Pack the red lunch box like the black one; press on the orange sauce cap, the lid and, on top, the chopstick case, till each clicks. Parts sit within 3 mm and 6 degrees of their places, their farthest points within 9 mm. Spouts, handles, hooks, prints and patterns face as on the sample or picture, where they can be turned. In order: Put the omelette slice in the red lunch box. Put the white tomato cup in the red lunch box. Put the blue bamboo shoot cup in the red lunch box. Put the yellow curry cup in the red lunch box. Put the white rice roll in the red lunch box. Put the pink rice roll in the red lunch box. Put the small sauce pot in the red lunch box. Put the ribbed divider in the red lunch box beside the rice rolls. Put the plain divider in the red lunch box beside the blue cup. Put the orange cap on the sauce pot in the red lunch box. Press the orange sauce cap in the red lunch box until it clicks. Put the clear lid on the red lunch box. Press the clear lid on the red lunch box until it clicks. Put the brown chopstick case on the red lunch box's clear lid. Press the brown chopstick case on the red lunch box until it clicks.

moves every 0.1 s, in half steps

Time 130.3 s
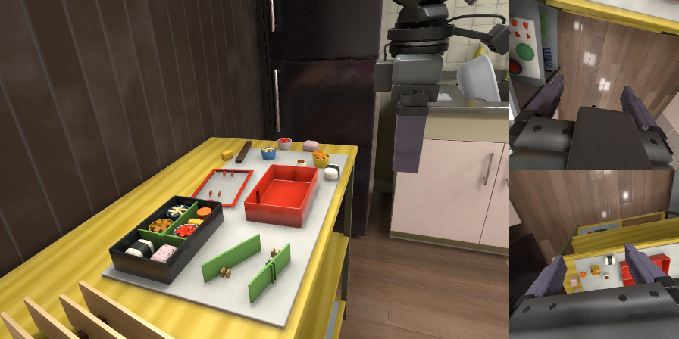C524 R592530446500600500461500408094e663441431 L546543352500600500539500592094e527436287

hold
R500494500 L500494500
R500482500e500482500 L500482500e500482500
R500466500e500464500 L500466500e500464500
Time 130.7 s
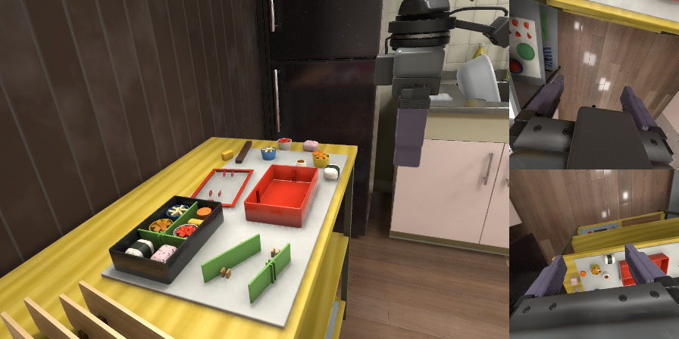C524 R592528446500600500461500408094e663440431 L546541352500600500539500592094e527434287

R498454501e500456500 L500454500e502456499
R500450500e500456497 L500450500e502456496
R500454500e500458497 L500454500e500458497
R500462500e500460500 L500462500e500460500
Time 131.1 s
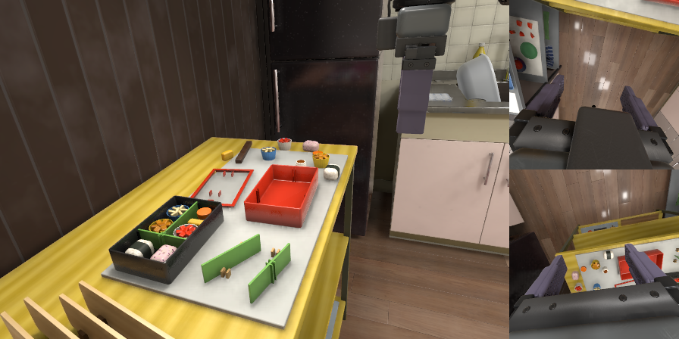C524 R592517446500600500461500408094e663430430 L546530352500600500539500592094e527425286

R500466500e500462503 L500466500e498462501
R500472500e499464506 L500472500e497466505
Re499480506 Le497482505
hold
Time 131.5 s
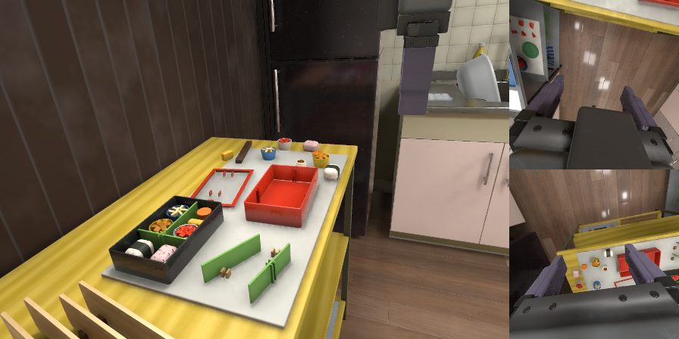C524 R592512447500600500461500408094e663423431 L546525352500600500539500592094e527418287

R502500499
hold
hold
L500498500
B504495502
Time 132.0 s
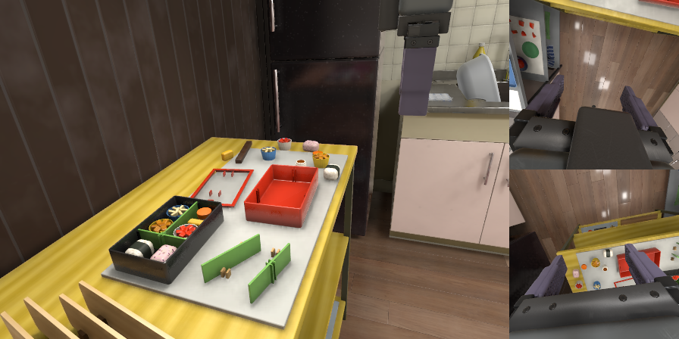C524 R592512446500600500461500408094e663423431 L546525352500600500539500592094e527418287

B511486506
B519477510
B526469513
B531462516
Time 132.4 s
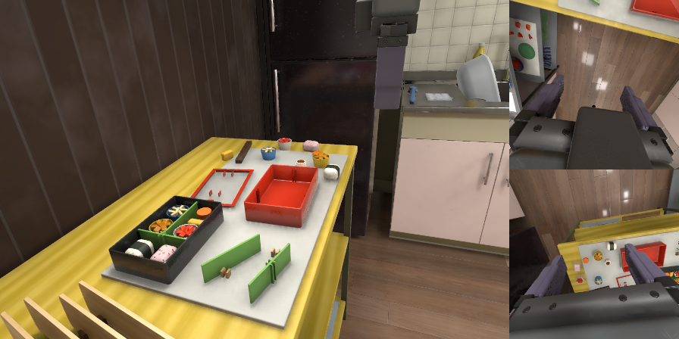C524 R585512457500600500464500407094e657423443 L542525361500600500536500593094e524418296

B536456518
B539452520
B541450521
B541451521
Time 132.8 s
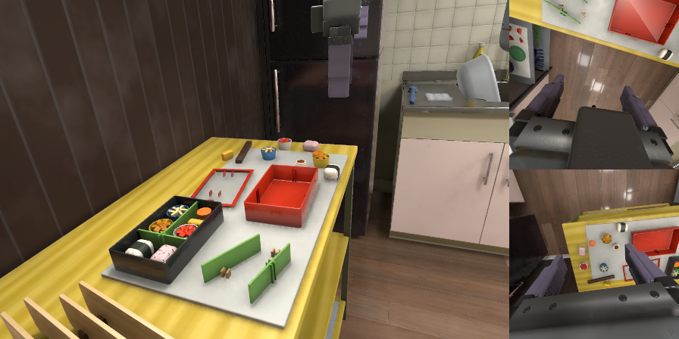C524 R566512483500600500470500405094e641423471 L529525385500600500530500595094e518418316

B539454520
B535458518
B530463516
B524470513
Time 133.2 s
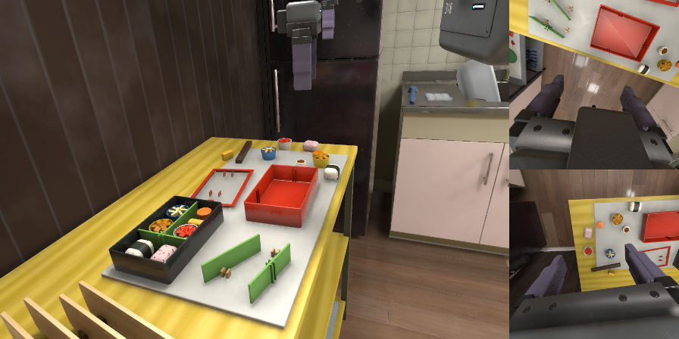C524 R550512503500600500475500403094e625423496 L519525402500600500525500597094e510418334

B517479509
R501502497 B510488505
hold
hold
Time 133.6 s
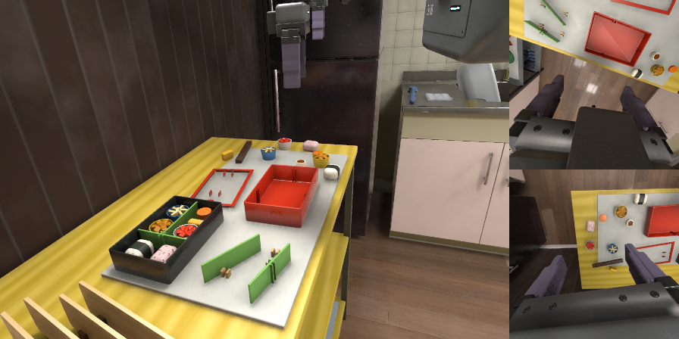C524 R546512508500600500477500403094e619423504 L516525407500600500524500597094e508418340

hold
hold
hold
R506518503500498500460 L493502483500496500500
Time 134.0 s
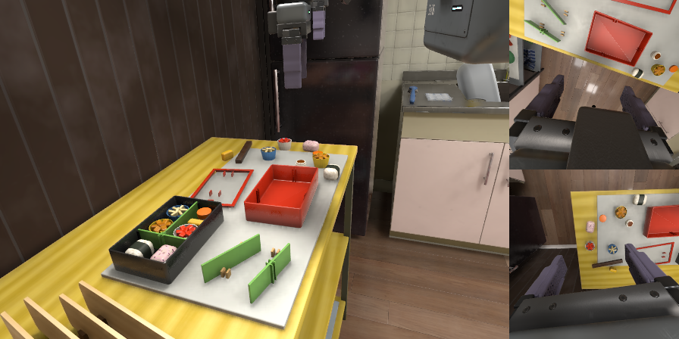C524 R546512507500600500477500403094e619423503 L516525406500600500523500597094e508418339

R513538506500496500460 L482502464500492500500
R521560509500492500460 L471504443500488500500
R526576513500488500460 L464504426500482500500
R531592514500486500460 L459506413500476500500
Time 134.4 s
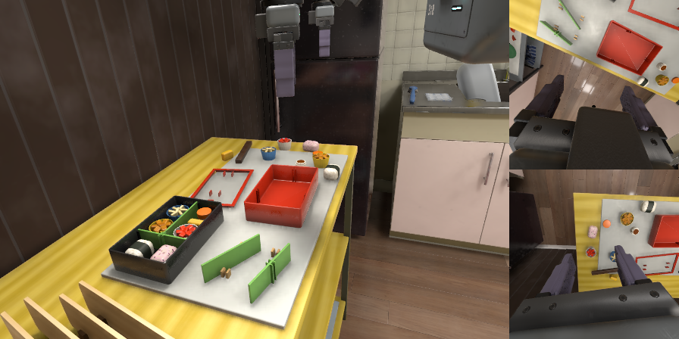C524 R551527510500600500484500401057e621429507 L509526392500600500512500599094e505418328

R535600517500484500466e502532520 L453506407500474500500
R535600517500482500500 L453508403500470500500
R535600517502480499500 L453508403498468501500e505508409
R536600518503480501500 L454506404498466501500e512508412
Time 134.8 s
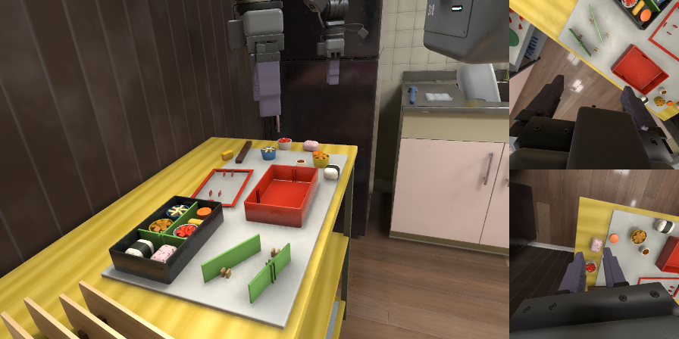C524 R559549513500600500498500400030e620437512 L499527371500600500489500599094e504421307

R534600519501478502500 L452506405500466500500
R525602515500478500500 L454508404500466500500e504544400
R511602515500478500500 L453506403498464501500e501564398
R473586509500476500500 L453506403497464499500e511558408
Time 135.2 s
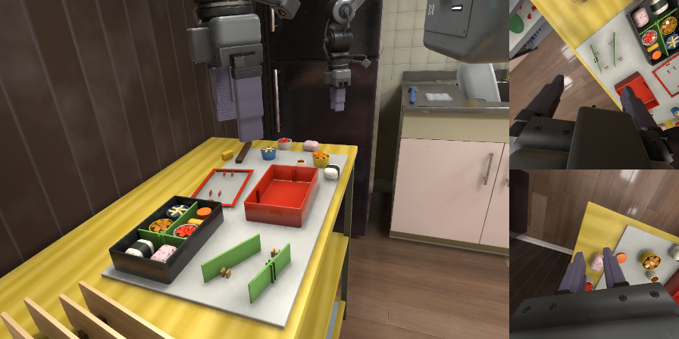C524 R563572517500600499515499401030e617448518 L488529350500600501462500593094e506430285

R435566503502476499500 L451506404498464501500e524542421
R406542497503476501500 L448506403498466501500e530534429
R395520494501476502500 L451506404500468500500e533532437
R392510493500478500500 L454508404500468500500e532532444
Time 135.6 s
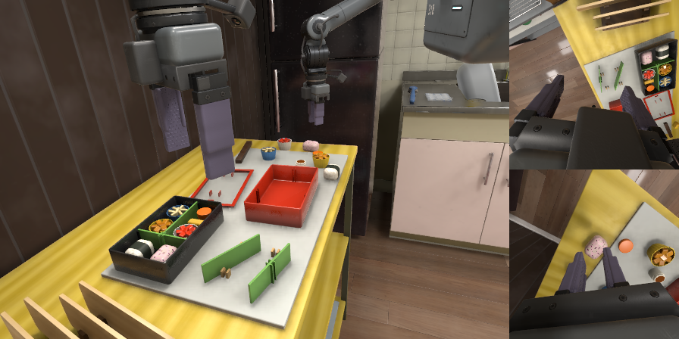C524 R542580516500600500533500406030e610476525 L478530328500600501440500580094e512439268

R394508492502478499500e434652490 L455506406498470501500e530530452
R412508491502480499500e425588490 L462504423498476501500e522524466
R427504494500484500500e430530495 L470504444498484501500e516516479
R436504498500488500500e436506498 L475504452498488501500
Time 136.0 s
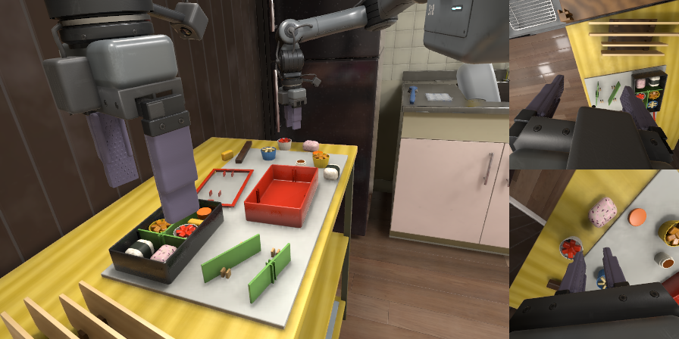C524 R524581515500600499546499411030e595498523 L470532313500600500428500569094e517444260

R428506496500486500500e427506494 L476504451500488500500
R408506493501482502500e411508487 L475504450500488500500
R394506492501480502500e397508479 L478502457498490501500
R391508492500480500500e391500471 L484500472498494501500
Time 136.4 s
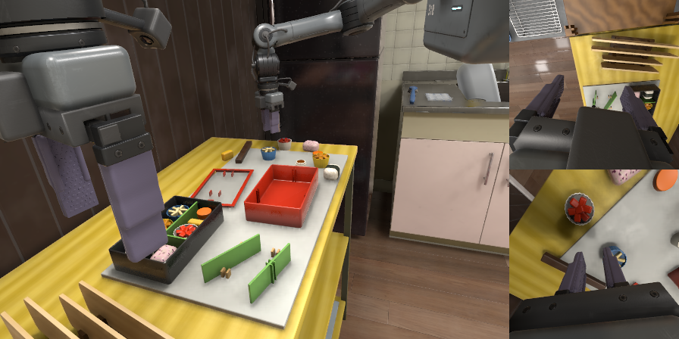C524 R503583513500600499558499418030e576499520 L465532303500600500422500563094e520447257

R392510489500480500500e389488465 L492500486
R391510492501482502500e388476459 L497500495
R397508493501484502500e390476450
R403506496503486501500e400486440
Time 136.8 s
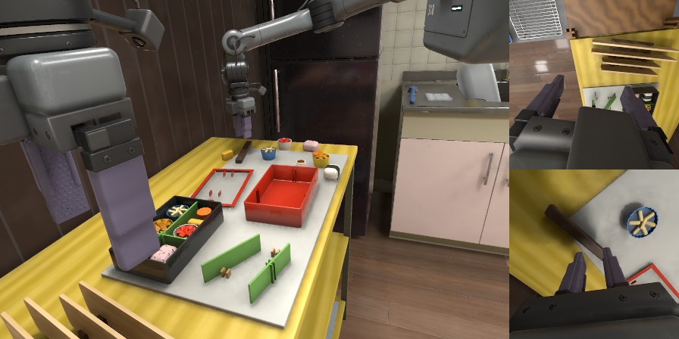C524 R480585511500600499569499427030e552495511 L465532302500600500422500563094e520447257

R419506496503488501500e415494438
R438506497500492500500
R460506498500496500500
R478502499
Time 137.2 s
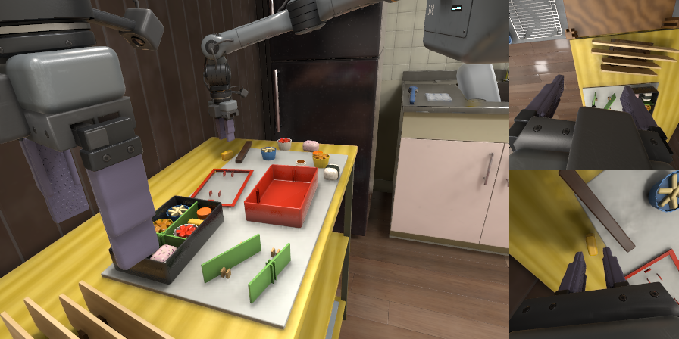C524 R468586510500600500572499431030e536494498 L464532302500600500422500563094e520447257

R493502500
hold
hold
R500500500
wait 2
R501514502
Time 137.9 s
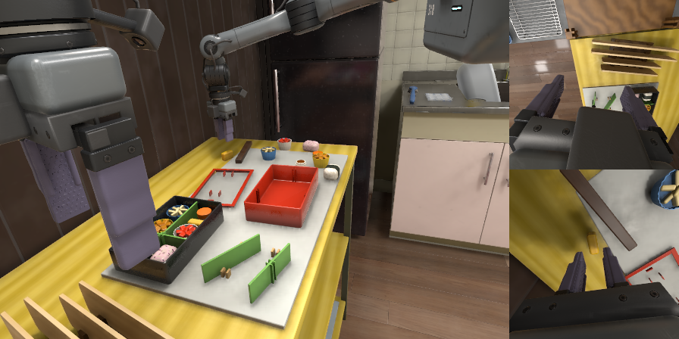C524 R467586510500600500572500431030e534494496 L465532302500600500422500563094e520447257

R499528503
R498542501500502500500
R497550502
R499548503
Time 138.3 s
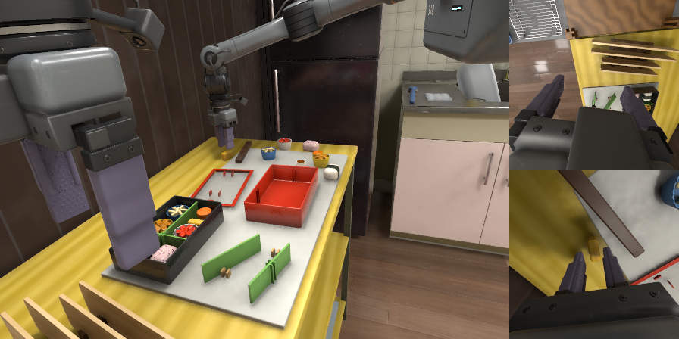C524 R467594511500600500572500430030e532499491 L465532302500600500422500563094e520447257

R498538501
R498524501 L500500500
R500516500
hold
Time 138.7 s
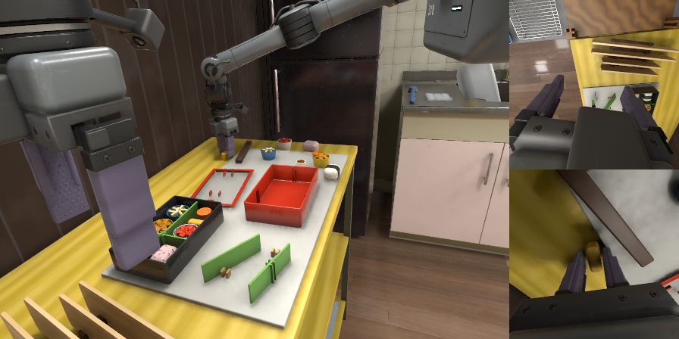C524 R467601511500600500572500430030e529502485 L465532302500600500422500563094e520447257

hold
hold
R500500500500500500497
R500500500500500500496
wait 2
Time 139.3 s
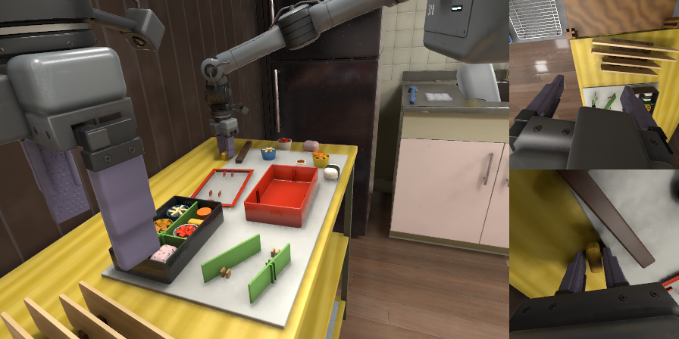C524 R467601511500600500572500430026e528503485 L465532302500600500422500563094e520447257

R500500500500500500497
hold
R500500500500500500497
hold
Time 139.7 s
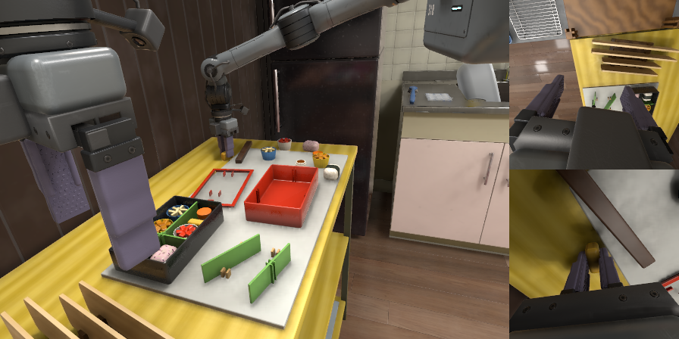C524 R467601511500600500572500430020e528503485 L465532302500600500422500563094e520447257

R500500500500500500497
hold
hold
hold
R500488500
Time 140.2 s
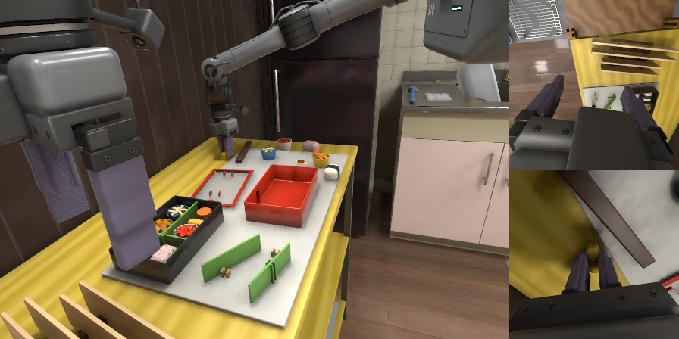C524 R467601511500600500572500430018e528503485 L465532302500600500422500563094e520447257

R500474500
R499458503
R500452500
R500452500
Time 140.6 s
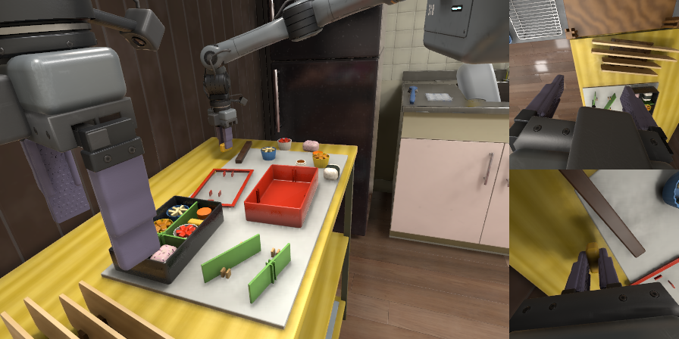C524 R466592511500600500572500430018e532498492 L465532302500600500422500563094e520447257

R502456499
R507458489500496500500
R515460478500490500500
R530468457500476500500e542480548
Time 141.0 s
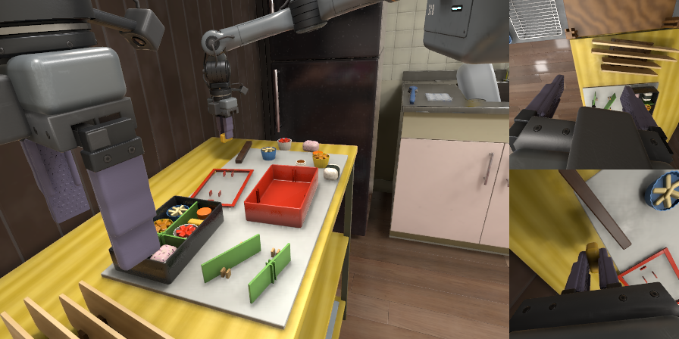C524 R469582508500600501576501435018e537494499 L465532302500600500422500563094e520447257

R546480436500462500500e548472551
R557492423499450498500e543464542
R558500420497442499500e532468532
R558504417497436499500e525482523
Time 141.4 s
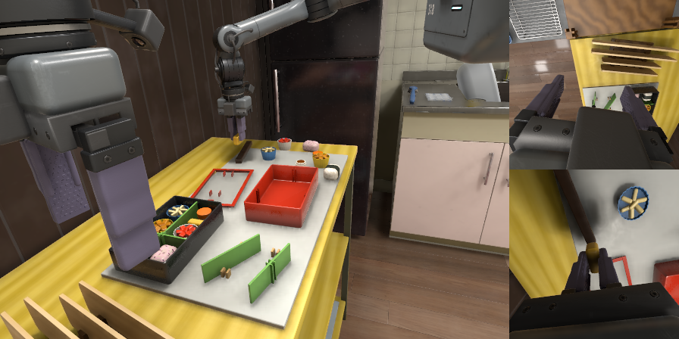C524 R481581491500600500595500469018e546487509 L465532302500600500422500563094e520447257

R560504416499432498500e521492516
R558504417500430500500e516496512
R555502419500428500500
R557502418499428498500
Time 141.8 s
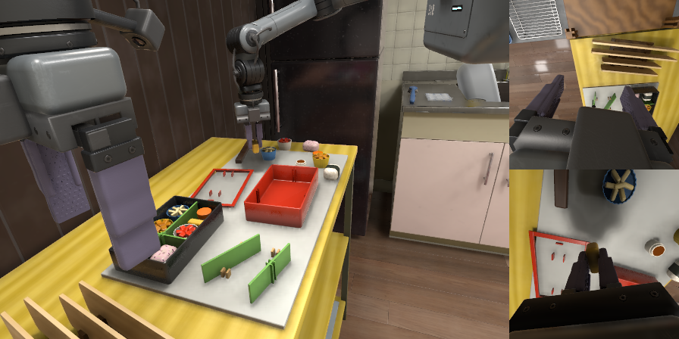C524 R492581475500600501599500515018e550486512 L465532302500600500422500563094e520447257

R557504418499428498500
R558504420499430498500
R558504420499432498500e481496488
R555504419498434501500e470480480
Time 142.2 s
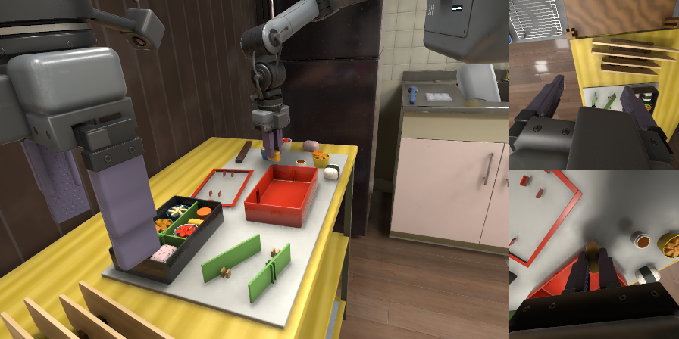C524 R506582455500600500573500569018e548486510 L465532302500600500422500563094e520447257

R554502422498440501500e469486479
R553502428499448498500e466498473
R549502432499456498500e467506471
R538502446500468500500e472512472
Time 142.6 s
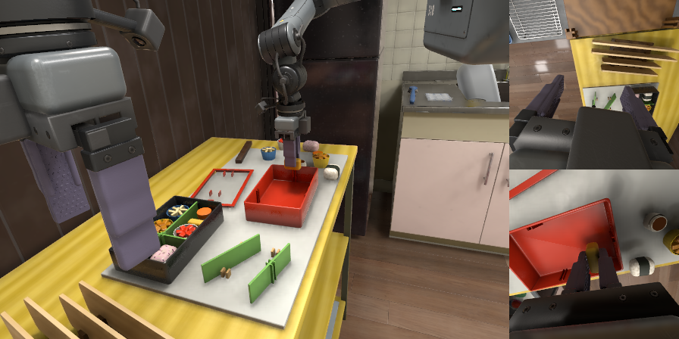C524 R518583440500600500542500591018e540485504 L465532302500600500422500563094e520447257

R528502461500480500500e479508480
R516502477499488498500
R507500489
hold
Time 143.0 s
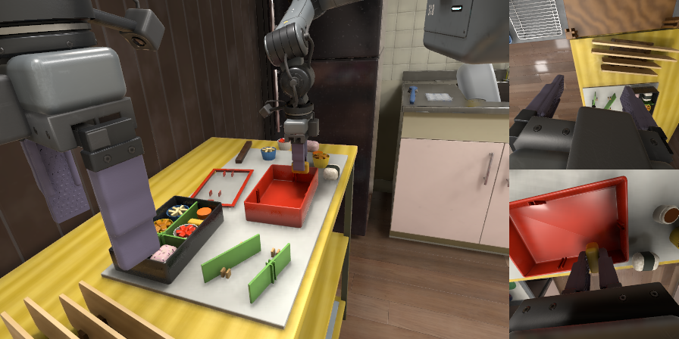C524 R521583436500600500535500594018e537486501 L465532302500600500422500563094e520447257

R502500499500500500500
hold
hold
R499514498
R501530497
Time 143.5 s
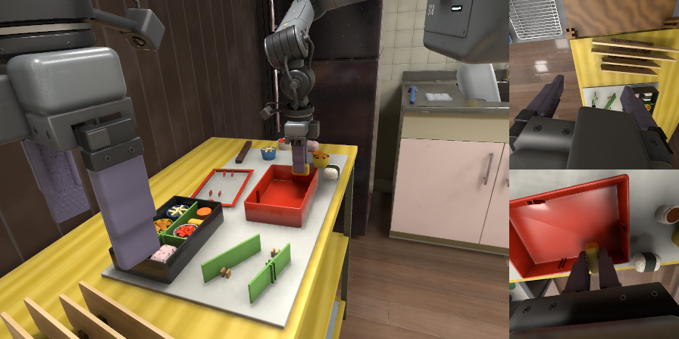C524 R521584435500600500535500594018e537487501 L465532302500600500422500563094e520447257

R502546499
R502554499500498500500
R500546500
R500532500
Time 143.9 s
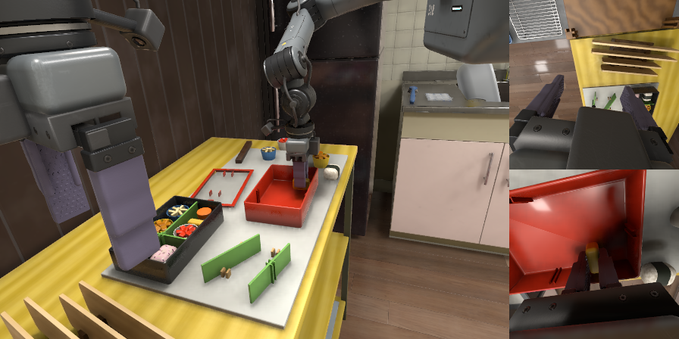C524 R521595435500600500534500594018e537493499 L465532302500600500422500563094e520447257

R501518502
R500508500
hold
R500502500
hold
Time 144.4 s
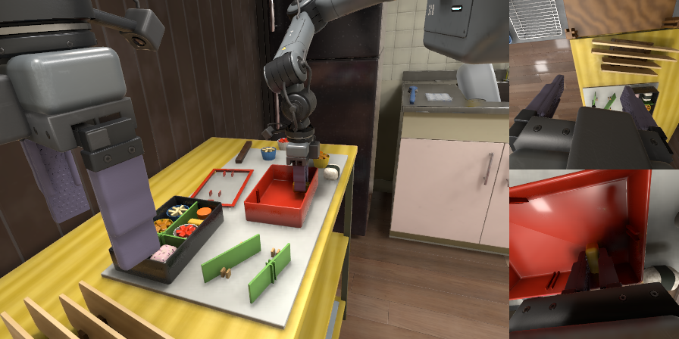C524 R521597435500600500534500594018e537495499 L465532302500600500422500563094e520447257

hold
R500500500500500500503
hold
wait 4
R500488500
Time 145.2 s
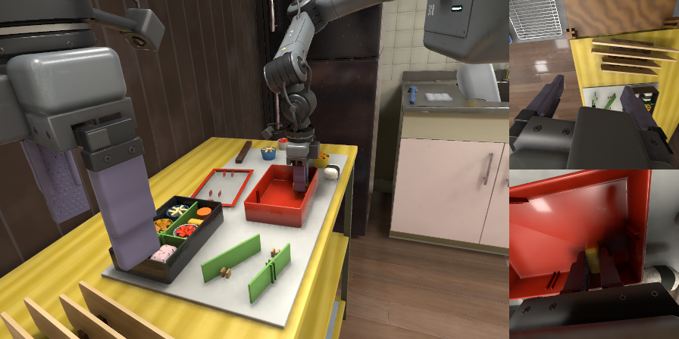C524 R521597435500600500534500594021e537495499 L465532302500600500422500563094e520447257

R500474500
R500462500
R500456500
R500462500
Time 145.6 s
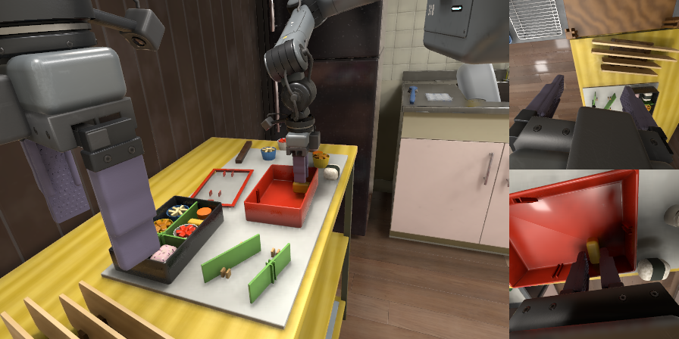C524 R521590435500600500534500594021e537491500 L465532302500600500422500563094e520447257

R500472500
R500486500
hold
hold
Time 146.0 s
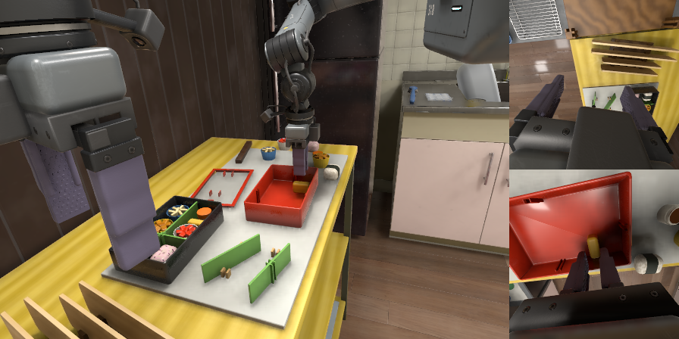C524 R521586435500600500534500594021e537489501 L465532302500600500422500563094e520447257

R500500516500506500540
R498500536500512500500
R499498558500520500500e542484540
R499498574500528500500
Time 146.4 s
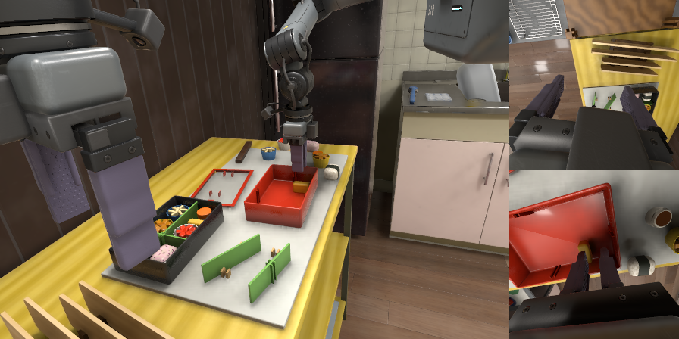C524 R521586442500600500542500591022e542487506 L465532302500600500422500563094e520447257

R498500589500536500500
R498502596500542500500
R497500599500546500500
R497500599500548500500
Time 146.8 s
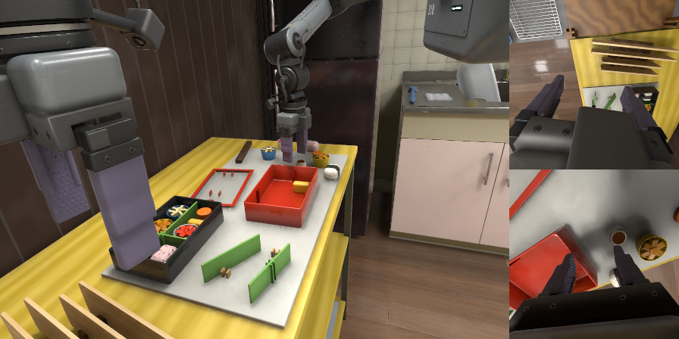C524 R520586463500600500568500573061e559485517 L465532302500600500422500563094e520447257

R497500599500550500500
R497500599503552501500e561486525
R497500599503554501500
R496498597500554500500
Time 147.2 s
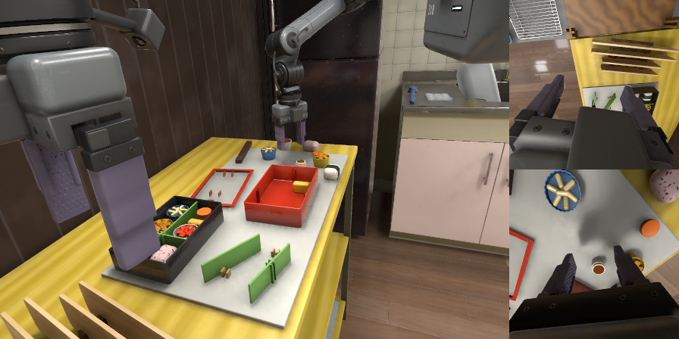C524 R520586482500600500589500546061e573483522 L465532302500600500422500563094e520447257

R498500596500552500500
R496500597500550500500
R497500599500548500500
R499500598500544500500
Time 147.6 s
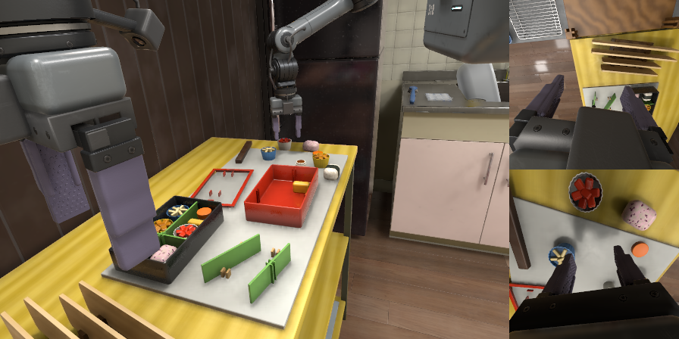C524 R519586506500600500600500503061e581482524 L465532302500600500422500563094e520447257

R498500589500538500500
R498500580502532499500
R498500564503522501500e498494501
R498500548501516502500
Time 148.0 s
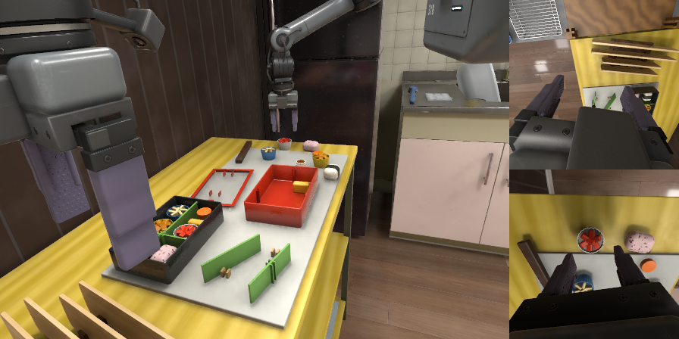C524 R519586524500600500598500479061e583482525 L465532302500600500422500563094e520447257

R498498529500510500500
R501500513
R500500504
hold
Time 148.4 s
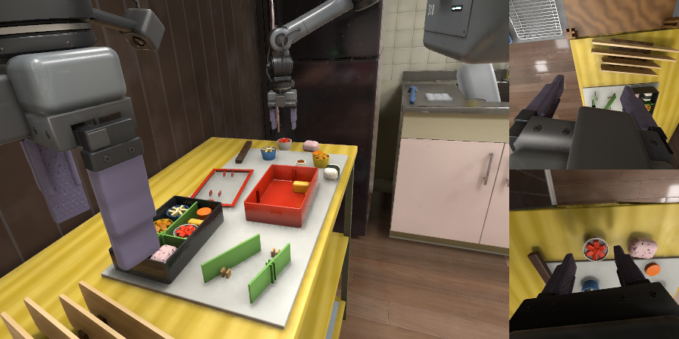C524 R518586528500600500597500475061e583482525 L465532302500600500422500563094e520447257

hold
hold
hold
R499520498
R500538496
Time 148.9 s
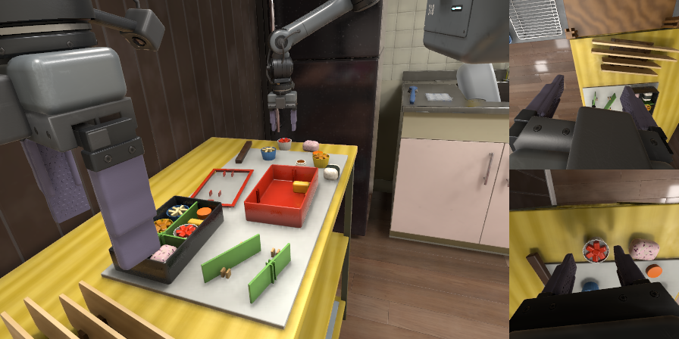C524 R518587528500600500597500475061e583482525 L465532302500600500422500563094e520447257

R501550495500502500500
R502548499
R500536500
R499520498
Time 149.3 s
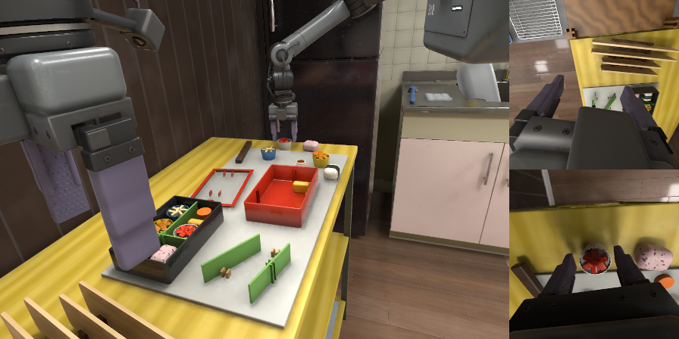C524 R519597527500600500597500474061e579486524 L465532302500600500422500563094e520447257

R500510500
hold
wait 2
R500498500500500500497
R500498500500500500496
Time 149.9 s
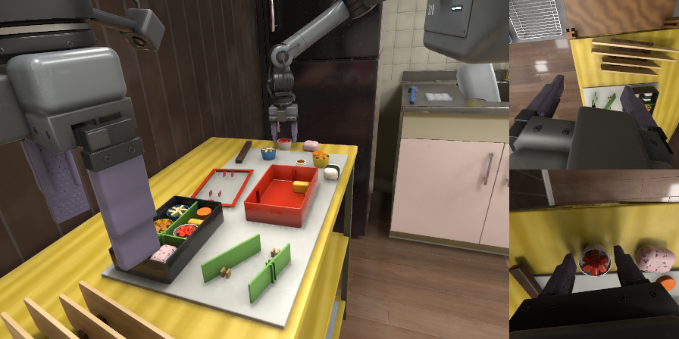C524 R519598527500600500597500474061e579486524 L465532302500600500422500563094e520447257

hold
hold
hold
R500500500500500500497
